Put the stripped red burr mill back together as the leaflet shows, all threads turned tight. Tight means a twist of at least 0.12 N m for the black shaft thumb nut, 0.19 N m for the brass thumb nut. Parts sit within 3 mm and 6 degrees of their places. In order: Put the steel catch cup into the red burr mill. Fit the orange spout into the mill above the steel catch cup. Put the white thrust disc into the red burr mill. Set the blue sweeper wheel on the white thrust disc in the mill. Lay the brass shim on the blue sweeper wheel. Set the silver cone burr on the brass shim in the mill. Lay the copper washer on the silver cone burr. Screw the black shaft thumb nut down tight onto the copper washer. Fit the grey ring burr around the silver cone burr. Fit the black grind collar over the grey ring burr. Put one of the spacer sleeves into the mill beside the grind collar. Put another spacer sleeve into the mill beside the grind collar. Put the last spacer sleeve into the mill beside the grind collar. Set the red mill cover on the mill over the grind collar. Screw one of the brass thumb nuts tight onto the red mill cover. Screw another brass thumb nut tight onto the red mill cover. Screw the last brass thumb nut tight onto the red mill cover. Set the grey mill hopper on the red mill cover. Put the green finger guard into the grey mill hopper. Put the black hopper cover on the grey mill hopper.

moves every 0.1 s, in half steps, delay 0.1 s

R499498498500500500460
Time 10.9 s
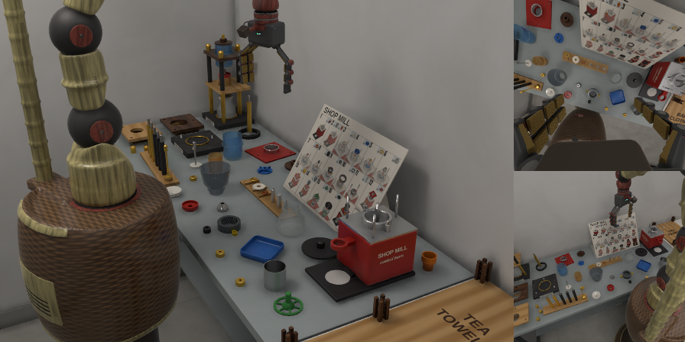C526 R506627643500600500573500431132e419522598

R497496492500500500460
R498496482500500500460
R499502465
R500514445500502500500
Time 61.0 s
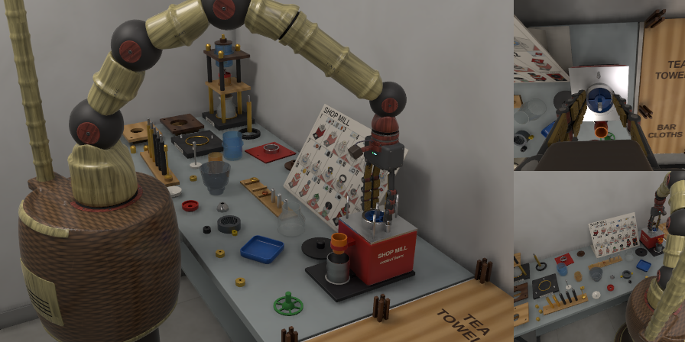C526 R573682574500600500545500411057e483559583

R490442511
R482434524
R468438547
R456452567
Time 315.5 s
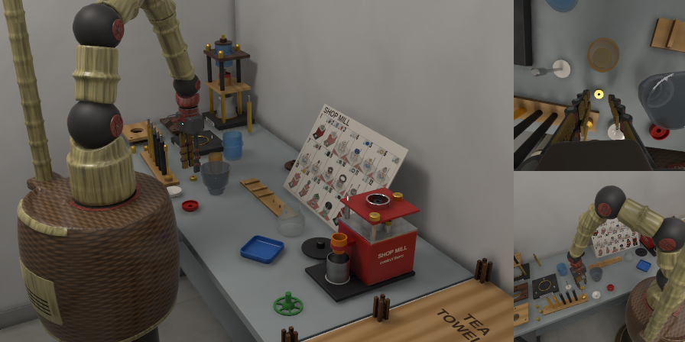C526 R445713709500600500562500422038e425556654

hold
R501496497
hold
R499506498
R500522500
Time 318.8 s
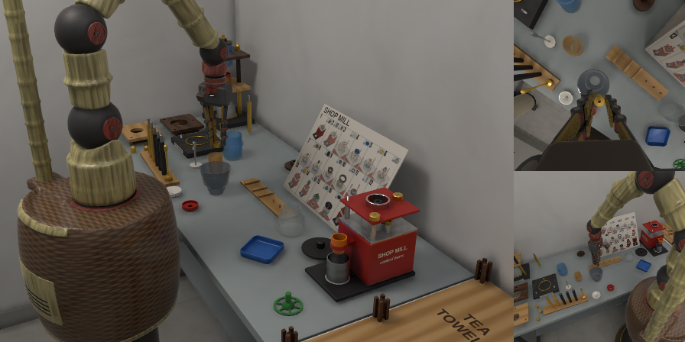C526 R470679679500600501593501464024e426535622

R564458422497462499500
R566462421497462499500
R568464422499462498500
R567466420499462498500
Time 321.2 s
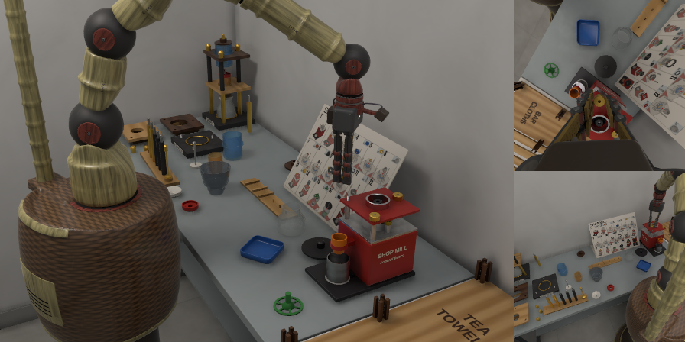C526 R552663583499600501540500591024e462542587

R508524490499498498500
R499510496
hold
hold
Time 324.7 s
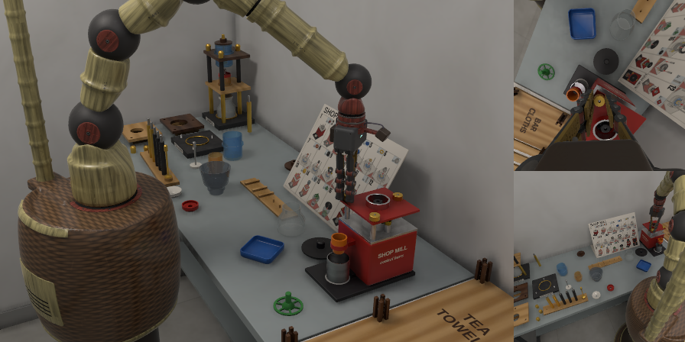C526 R554673580501600500558500582024e467546586

R497498499500612500500
R497498499500612500500
R497498499500612500500
R496498498500612500500
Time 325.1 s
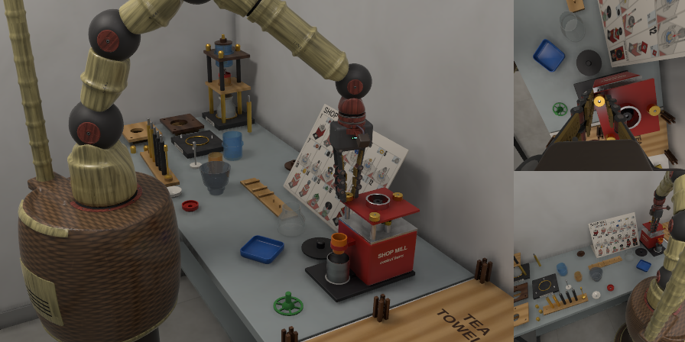C526 R555673580501600500597499524024e467546586

R496498498500612500500
R496498498500612500500
R496498498500612500500
R493498497500612500500
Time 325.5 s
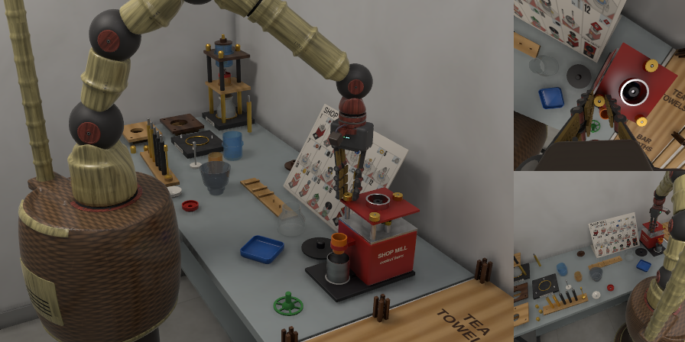C526 R555674580500600499578499438024e467546586

R493498497500612500500
R493498497500612500500
R492498498501612502500
R492498498501612502500
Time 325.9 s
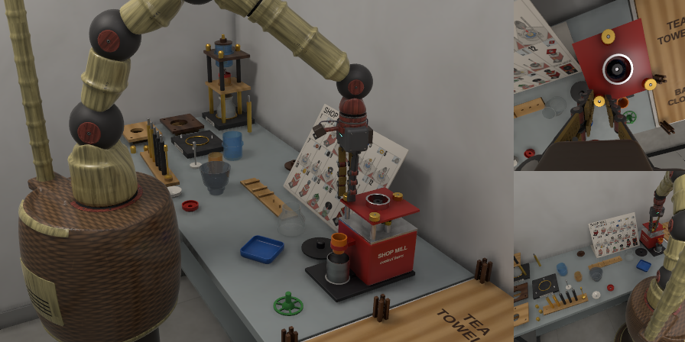C526 R555674580501600500508500400024e467546586

R492498498500612500500
R493498500500612500500
R493498500501612502500
R491498501501612502500
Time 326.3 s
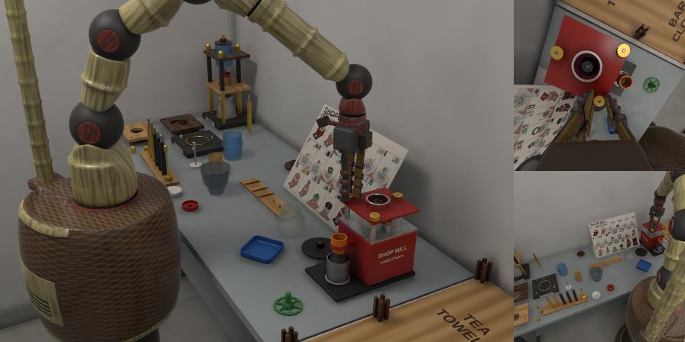C526 R555674579501600500440500420023e467546585

R491498501501612502500
R491498501500612500500
R492498503500612500500
R492498503501612502500
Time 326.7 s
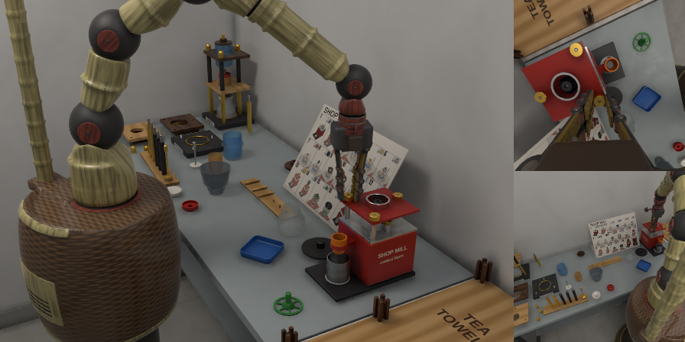C526 R555674579501600500401501489024e467546585

R494498502501612502500
R494498502501612502500
R495498503500612500510
R495498503500612500506
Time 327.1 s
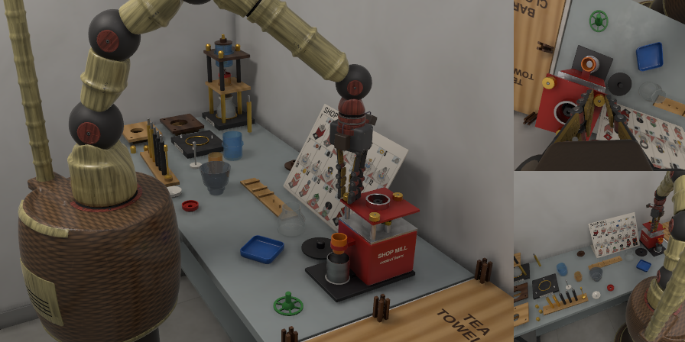C526 R554674579500600500431500573024e467546585

R495498503500596500500
R497498502501520502500
R497496499500438500500
R498496497500394500500
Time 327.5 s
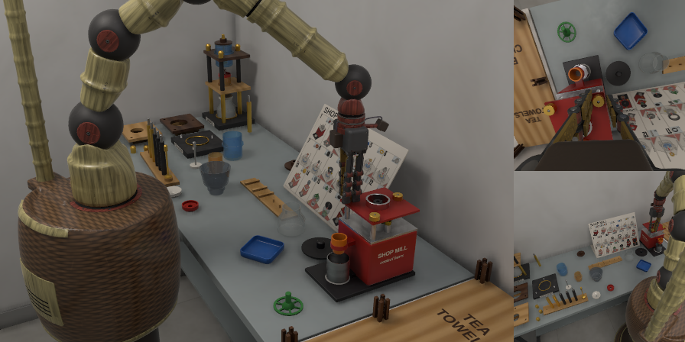C526 R554674580500600500470500595030e467546586

R497494499500386500500
R497494499500386500500
R497496499500386500500
R497496499500386500500
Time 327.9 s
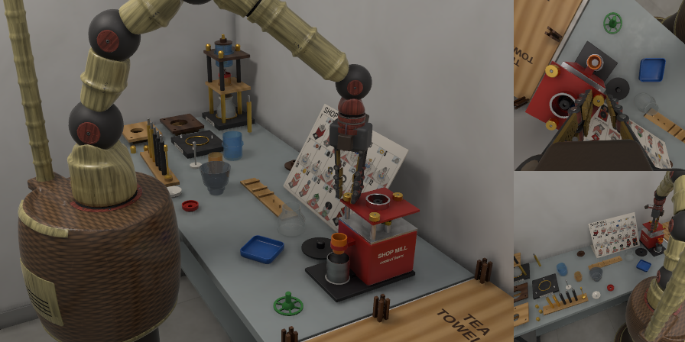C526 R554674580500600500411500545030e467546586

R497496499500386500500
R497496499500386500500
R497496499500386500500
R497496499500386500500
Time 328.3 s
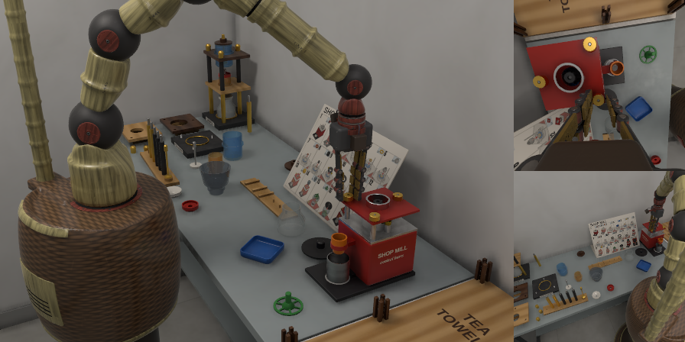C526 R554674580500600499411500455030e467546586

R497496499500386500500
R497496499500386500500
R498498501500386500500
R498498501500386500500
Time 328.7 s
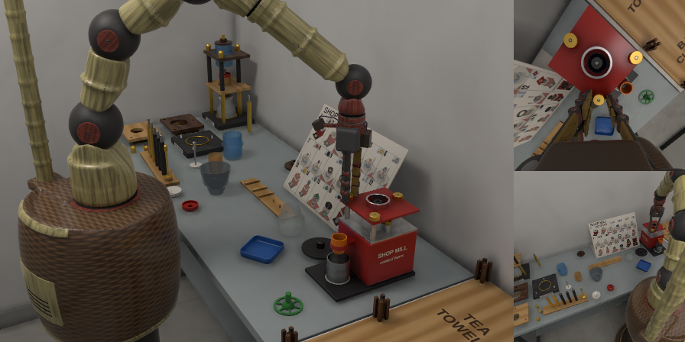C526 R554674580500600500474500403030e467546586

R498496501500386500500
R497496499500386500500
R497496499500386500500
R497496499500386500500
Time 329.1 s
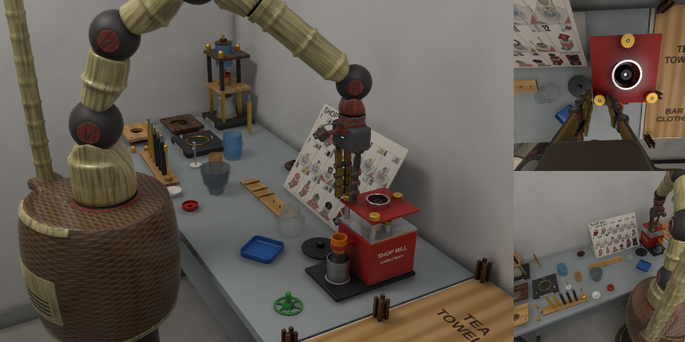C526 R555674580500600500554500416030e467546586

R498496501500386500500
R497496499500386500500
R496496501500386500500
R496496501500386500500
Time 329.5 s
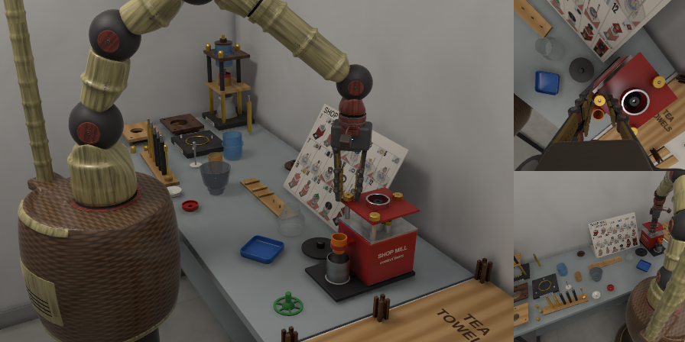C526 R555674580500600500596500474030e467546586

R497496502500386500500
R498496501500386500500
R497496499502386499489
R497496499502386499500
